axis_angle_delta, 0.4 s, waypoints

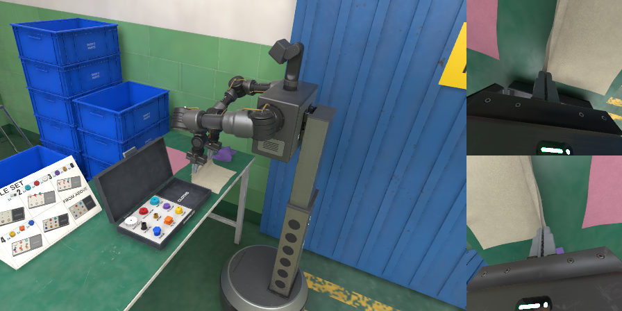R 508 -128 872, 14 0 -99, 99 2 14, 2. L 503 54 871, 14 0 -99, -99 -3 -14, 2. Base. Camera -281 1333 1845, 34 -80 -50, -90 -44 8

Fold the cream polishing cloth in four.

right position: -4.2 -0.2 1.6; rotation: 0.02 -1.00 0.00 5.2; gripper: 0.4
left position: -4.1 -0.1 1.6; rotation: 0.03 -1.00 0.01 5.1; gripper: 0.5
base: 0.0 0.0 0.0
